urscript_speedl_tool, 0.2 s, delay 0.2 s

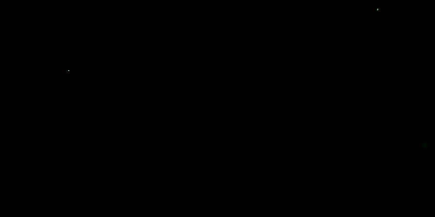R -383 630 728, -89 21 -41, 42 0 -91, 40. L 340 510 521, 0 100 0, 94 0 -34, 40. Camera 937, 0 73 68, 100 0 0

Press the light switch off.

speedl(in_tool([0.002, -0.001, -0.005, 0.00, 0.00, 0.00]), a=5) # right
rq_move(0) # right
speedl(in_tool([0.000, 0.000, 0.000, 0.00, 0.00, 0.00]), a=5) # left
rq_move(0) # left
